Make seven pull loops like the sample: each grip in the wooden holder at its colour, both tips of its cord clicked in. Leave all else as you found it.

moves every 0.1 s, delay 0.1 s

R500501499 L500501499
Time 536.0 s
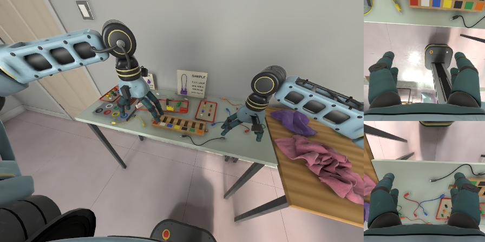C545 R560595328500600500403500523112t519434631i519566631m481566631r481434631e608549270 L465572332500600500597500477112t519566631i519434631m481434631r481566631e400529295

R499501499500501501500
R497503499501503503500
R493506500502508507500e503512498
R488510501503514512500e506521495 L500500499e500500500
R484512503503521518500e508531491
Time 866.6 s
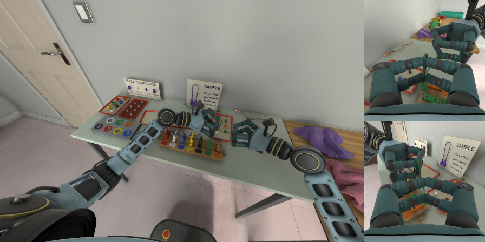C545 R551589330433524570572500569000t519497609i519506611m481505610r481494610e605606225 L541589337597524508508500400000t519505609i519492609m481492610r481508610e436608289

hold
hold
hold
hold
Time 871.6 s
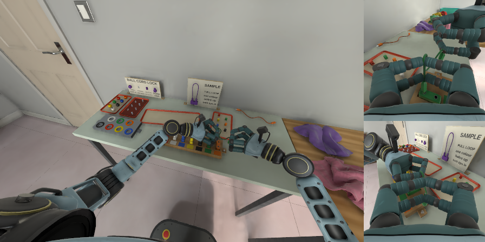C545 R550599329434525571573500569000t519497609i519506611m481505610r481494610e600608218 L543606336597524508508500400000t519505609i519492609m481492610r481508610e436612281

L497503499
L494502499
L492501499t500492494i500512491m500513489r500487489
L492502499t500491493i500514489m500515487r500485487
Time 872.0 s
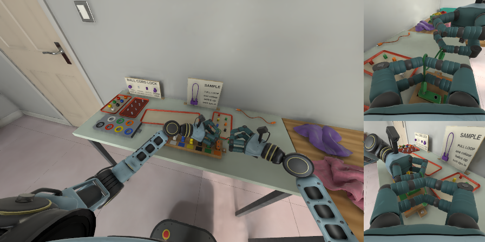C545 R550599329434524571573500569000t519497609i519506611m481505610r481494610e600608218 L542607336597524508508500400000t519505609i519492609m481492610r481508610e435612281

L494502499t500490491i500515487m500516485r500484485
Lt500489490i500517485m500518483r500482483
L498502499t500488490i500518484m500519482r500481482
Lt500488489i500519483m500519481r500480481
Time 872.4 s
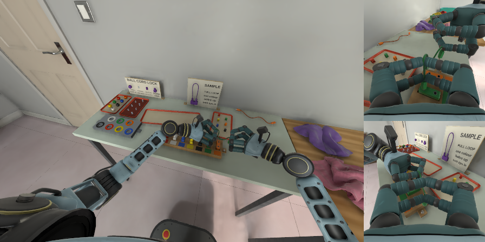C545 R550599329434524571573500569000t519497609i519506611m481505610r481494610e600608218 L541607336597524508508500400000t519505608i519493608m481493609r481507609e434612280

hold
Lm500517483r500483483
Lt500488490
hold
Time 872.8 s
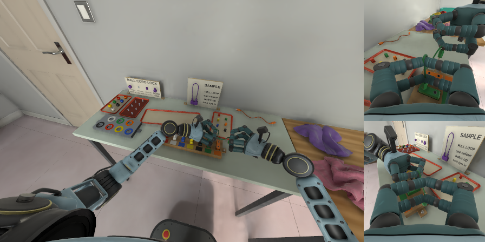C545 R550599329434524571573500569000t519497609i519506611m481505610r481494610e600608218 L540607336597524508508500400000t519505608i519494608m481495608r481505608e434612280

Lt500489492i500516486m500516486r500484486
Lt500492494i500513490m500512490r500488490
Lt500494497i500509494m500508494r500492494
hold
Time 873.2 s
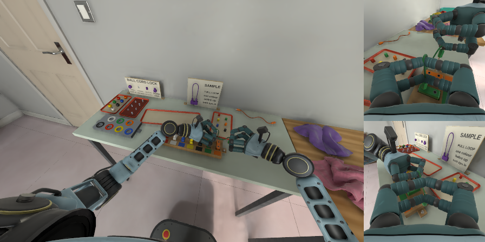C545 R550599329434524571573500569000t519497609i519506611m481505610r481494610e600608218 L540607336597524508508500400000t519505608i519494608m481495608r481505608e434612280

Lt500494496
hold
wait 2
L499502501
L499503502
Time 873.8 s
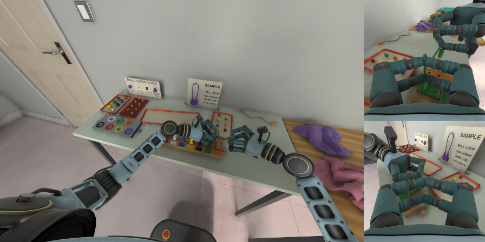C545 R550599329434524571573500569000t519497609i519506611m481505610r481494610e600608218 L540607336597524508508500400000t519505609i519493609m481494608r481506608e434612280

L499505502t500493495i500511492m500510493r500490493
L499508501t500492494i500512490m500512491r500488491
L499510500t500491493i500514488m500513489r500486489
L500512500t500490491i500516486m500515487r500485486
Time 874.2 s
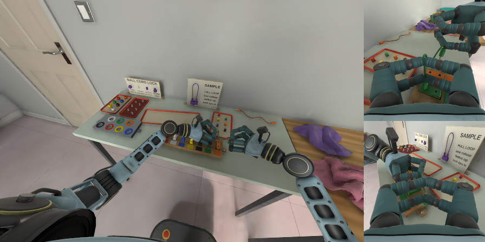C545 R550599329434524571573500569000t519497609i519506611m481505610r481494610e600608218 L540608337597524508508500400000t519505609i519493609m481494608r481506608e434612280

L500511500t500489490i500517484m500516485r500484485
R500501500 L500509499t500488489i500518482m500518483r500482483
hold
Li500517483
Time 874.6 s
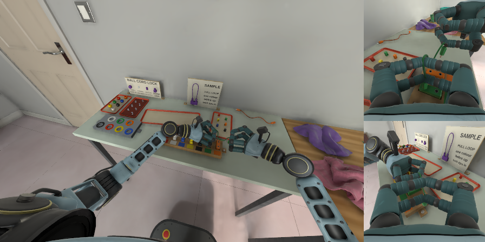C545 R550599329434524571573500569000t519497609i519506611m481505610r481494610e600608218 L540609337597524508508500400000t519504607i519494608m481495608r481505608e434612280

hold
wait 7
L499505500t500489491m500517484
L499502500t500494494i500512488m500512488r500488488
L499500500t500505499i500500497m500499497r500501497
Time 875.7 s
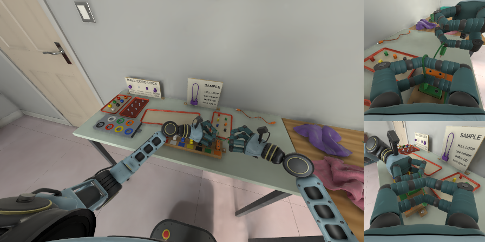C545 R550599329434524571573500569000t519497609i519506611m481505610r481494610e600608218 L541609337597525508508500400000t519504607i519494608m481495608r481505608e434612280

L499499499t500512502i500489501m500489501r500511501
L499498499t500512502i500487502m500487502r500513501
L499497498t500510502m500487502r500513501
L498496494m500493501r500506501
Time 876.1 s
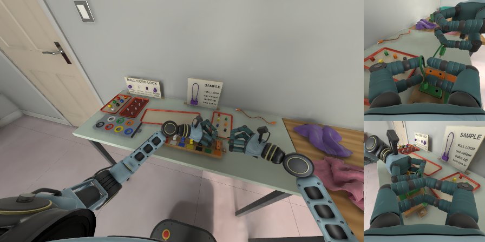C545 R550599329434525571573500569000t519497609i519506611m481505610r481494610e600608218 L540608336597525508508500400010t519514608i519487608m481487608r481513608e434612280

L497495489m500498500
L494491481
R498500500 L491487476
R492495507500499500500 L484481479500498502500
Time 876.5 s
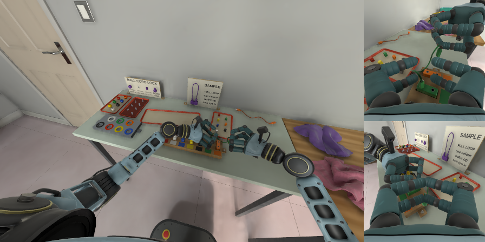C545 R550599329434524571573500569000t519497609i519506611m481505610r481494610e600608218 L540607334597524508508500400021t519519609i519482609m481481609r481519609e432612279

R484488516500498500500 L476477488499495504500
R474480526500497500500 L464477504498492506500
R465476533500496500500 L455482518497490507500
R456477533500495500500 L450486528497488508500
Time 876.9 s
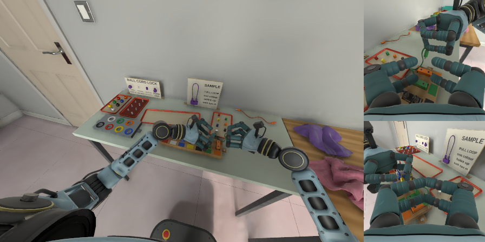C545 R546596333432524569572500570000t519497609i519506611m481505610r481494610e599609225 L532600329595528512513499401021t519519609i519481609m481481609r481519609e425611277

R449482529500495499500 L447490532497487508500
R443493518500495499500 L446492533497486508500
R442503507500495500500 L446493533498486507500
R451513494500494500500 L446493532498486506500
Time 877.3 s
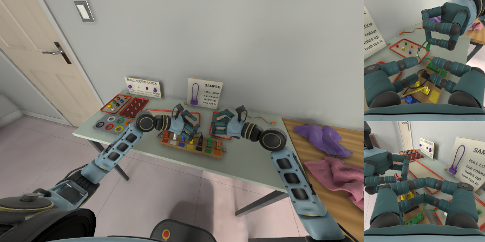C545 R531590343429525565568500574000t519497609i519506611m481505610r481494610e593609242 L516596339590537524527498404021t519519609i519481609m481481609r481519609e416607278

R467519484501494500500 L446492532499486506500
R492521478501494500500 L446492532499485506500
R514520475500495500500 L447492532500485505500
R527518476500496501500 L454494527500487504500
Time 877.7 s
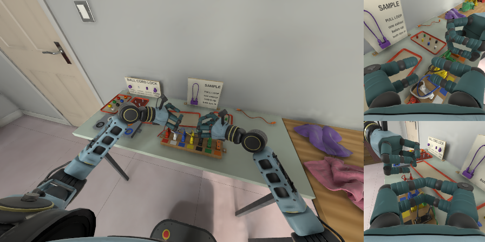C545 R518595340425525561563500578000t519497609i519506611m481505610r481494610e589611242 L498593350582544537542498409021t519519609i519481609m481481609r481519609e408602277

R531518478500497501500 L464496521500490503500
R524517484 L478498513500493502500
R516515490500498500500 L489499506
hold
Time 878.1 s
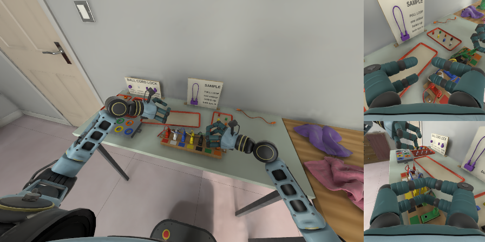C545 R527600333422524558560500580000t519497609i519506611m481505610r481494610e595611232 L484591359575547547553500415021t519519609i519481609m481481609r481519609e403599277

R503506498
hold
hold
hold
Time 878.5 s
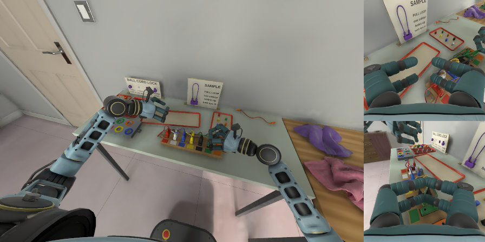C545 R529603332421524557559500581000t519497609i519506611m481505610r481494610e595610231 L483591359574547548554500416021t519519609i519481609m481481609r481519609e403598276

hold
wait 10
R501501498
R503502497
R504503496
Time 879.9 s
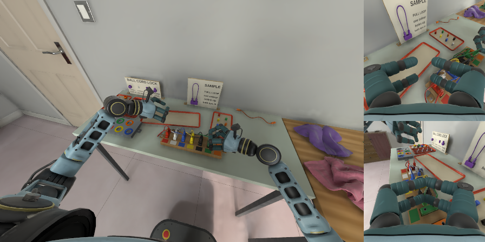C545 R529603332421524557559500581000t519497609i519506611m481505610r481494610e595610231 L483591359574547548554500416021t519519609i519481609m481481609r481519609e403598276

R505504496
R503505497
R501505499
R499506500
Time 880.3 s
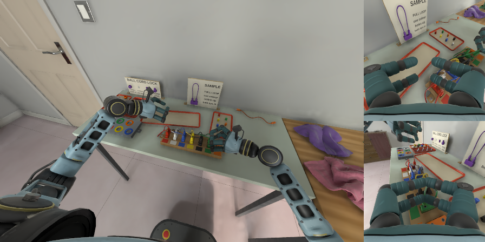C545 R530604331421524557559500581000t519497609i519506611m481505610r481494610e596610229 L483591359574547548554500416021t519519609i519481609m481481609r481519609e403598276

R499506500
R499506500
R499506500
R499506500
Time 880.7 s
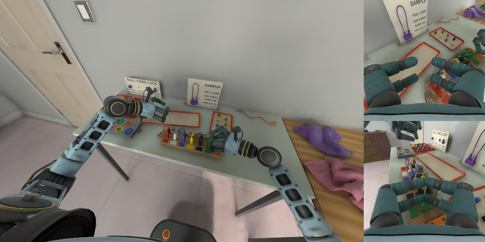C545 R530605331421524557559500581000t519497609i519506611m481505610r481494610e596611229 L483591359574547548554500416021t519519609i519481609m481481609r481519609e403598276

R499506500
R498505501
R497503503
R497503503
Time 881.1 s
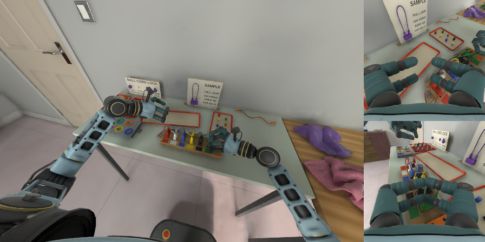C545 R529607331421524557559500581000t519497609i519506611m481505610r481494610e595611229 L483591359574547548554500416021t519519609i519481609m481481609r481519609e403598277

hold
hold
hold
hold
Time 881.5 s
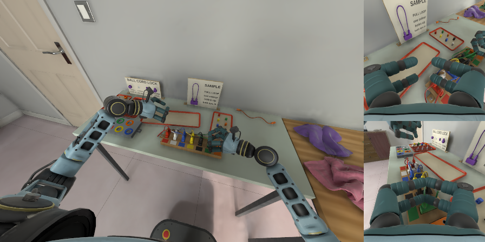C545 R529607332421524557559500581000t519497609i519506611m481505610r481494610e595611230 L483591359574547548554500416021t519519609i519481609m481481609r481519609e403598277

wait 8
R501502500
hold
R502505500
R501509499
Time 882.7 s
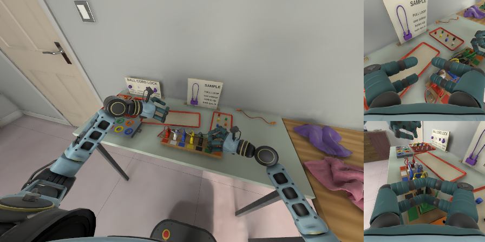C545 R529607332421524557559500581000t519497609i519506611m481505610r481494610e595611230 L483591359574547548554500416021t519519609i519481609m481481609r481519609e403598277

R501511499
R500512499
R500512500i500479478m500480480r500520480
R500509500
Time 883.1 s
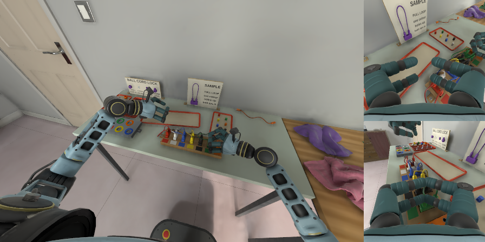C545 R529608332422524557559500581000t519497609i519506611m481505610r481495610e595611230 L483591359574547548554500416021t519519609i519481609m481481609r481519609e403598277

R500509500t500512490i500481482m500483484r500517484
Rt500510492i500483485m500485487r500515487
Rt500509493i500486488m500488490r500513490
Rt500507495i500488491m500490493r500510493
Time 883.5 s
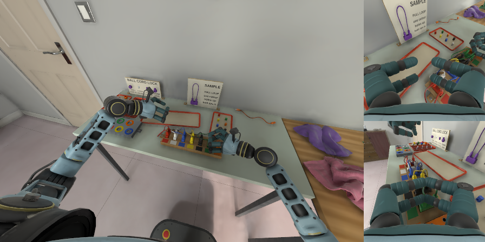C545 R529609333422524557559500581000t519497610i519506611m481505610r481495610e595611230 L483591360574547548554500416021t519519609i519481609m481481609r481519609e403598277

Rt500505497i500491494m500493496r500507496
Ri500492495m500494496r500506496
Ri500492494
Rt500505496
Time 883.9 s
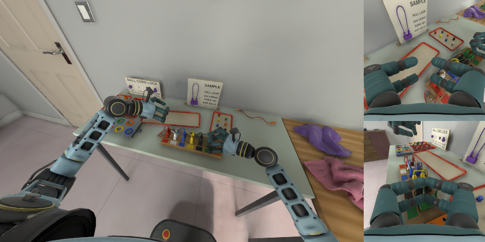C545 R529609333422525557559500581000t519496611i519507612m481506610r481494610e595611230 L483591360574547548554500416021t519519609i519481609m481481609r481519609e403598277

hold
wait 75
R499505500t500504497i500493495m500495497r500505497 L503502492500503498500
R499501500t500498498i500499496m500500498r500499498 L506502482501507496500
R499499500t500491498i500505497m500506498r500493499 L510503467502512494500
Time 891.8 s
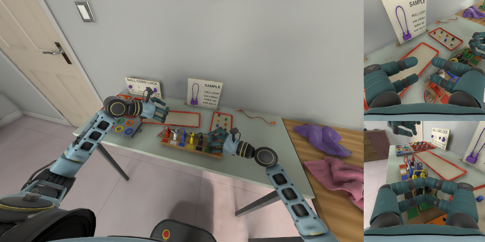C545 R529609332422525557559500581000t519496611i519507612m481506610r481494610e595611230 L484591358575546547553500415021t519519609i519481609m481481609r481519609e403599277

R499498500t500490499i500507498m500508499r500491500 L513503455503515491500
Rm500508500r500492501 L515503447504517489500
R499497499i500504500m500505500 L515502444504518487500
R498496494m500502500r500498500 L515503443505517486500
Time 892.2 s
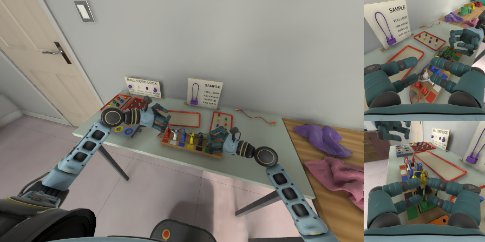C545 R529608332421525557559500581011t519486609i519513609m481514609r481486609e595611230 L488592343586537535539498408021t519519609i519481609m481481609r481519609e401601268

R497494489 L514503445505516486500
R495491480 L512503452505514487500
R495487474500500499500 L509502463504511490500
R502482471499499495500 L506501477503507493500
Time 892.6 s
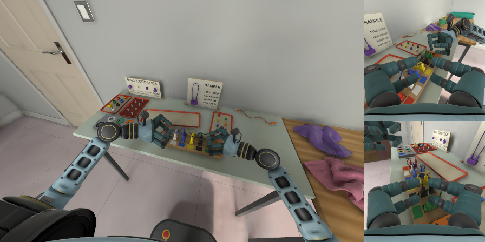C545 R528605328422524557559500581013t519486609i519514609m481515609r481485609e595611228 L493592326595522522522499403021t519519609i519481609m481481609r481519609e402606255

R513479472498497490500
R529481477497495485500
R542487481495493481500
R550493484494491479500
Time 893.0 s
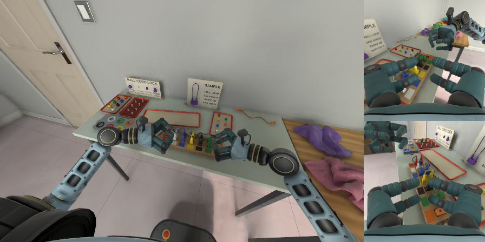C545 R533599320423535554556495583013t519486610i519514609m481515609r481485609e602606224 L494592322597517518518500402021t519519609i519481609m481481609r481519609e403608251

R554497484494490478500
R556499484494490479500 L500501499
R557500484493489479500
R558501484493489479500
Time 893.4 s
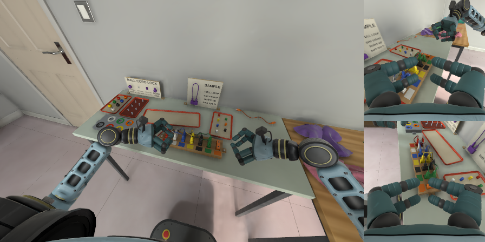C545 R551598314429555544546489588013t519486610i519514609m481515609r481485609e613595223 L494592322597517518518500402021t519519609i519481609m481481609r481519609e403608251

R558501484492488479500
R558501484492487480500
R558500484491487481500
R559500483491486481500
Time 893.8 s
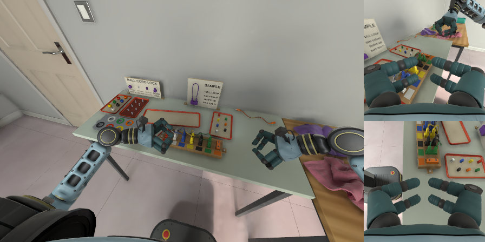C545 R570599309439574530531487594013t519486610i519514609m481515609r481485609e620585223 L494592322597517518518500402021t519519609i519481609m481481609r481519609e403608251

R559500483491486482500
R559501482490485482500
R558501483490485483500
R550500484491487485500
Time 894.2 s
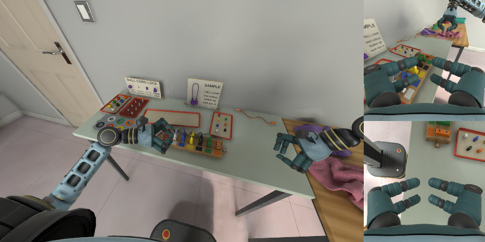C545 R589599304452587513513493599013t519486610i519514609m481515609r481485609e624577224 L494592322597517518518500402021t519519609i519481609m481481609r481519609e403608251

R540500487492490489500e505483506
R525500492495494493500
hold
hold
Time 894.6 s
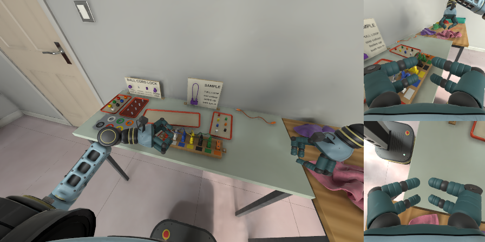C545 R602599300462592501502499600013t519486610i519514609m481515609r481485609e625572226 L494592322597517518518500402021t519519609i519481609m481481609r481519609e403608251

hold
hold
B501500500
B507500500
B517499500
